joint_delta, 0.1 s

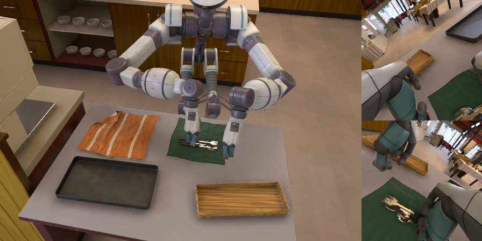R joints 113 36 -75 102 -134 86 -109, 842 -79 29, 0 1 -100, 99 -15 0, 0, tips 24 43 133, 27 71 136, 9 56 78. L joints 107 25 -56 81 48 -82 32, 938 67 68, -4 1 -100, -98 20 4, 20, tips 24 -30 133, 25 -87 135, 8 -54 93. Torso joints 268. Base. Camera 1760 -144 997, -74 0 -67, -1 100 2

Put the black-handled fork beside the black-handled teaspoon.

R499499499500497502505499t502511495i502490495m500500500 L500500500500500500500501t500500500i500500500m500500500 B500500500
